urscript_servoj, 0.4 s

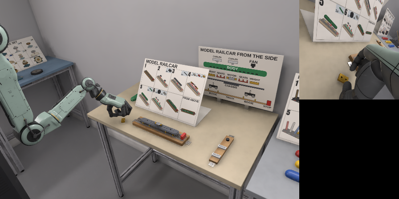R joints 0 -7 116 -31 -84 50, 499 -93 34, 3 -4 -100, 60 -80 5, 20, tips 22 29 129, 23 83 130, 8 52 90, -13 48 80. Torso joints 728. Base. Camera -129 -928 723, 62 60 -51, 63 -76 -12
servoj([-0.0068, -0.1202, 2.0169, -0.5436, -1.4606, 0.8770])
rq_move(212)
set_thumb([0.022, 0.029, 0.129])
set_index([0.023, 0.083, 0.130])
set_middle([0.008, 0.052, 0.090])
set_ring([-0.013, 0.048, 0.080])
set_torso([0.728])
set_base([0.000, 0.000, 0.0000])

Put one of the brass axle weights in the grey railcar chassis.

servoj([-0.0084, -0.1069, 1.9213, -0.5722, -1.4212, 0.9718])
rq_move(211)
set_index([0.022, 0.084, 0.131])
set_ring([-0.013, 0.048, 0.079])
set_base([0.000, 0.000, 0.0001])
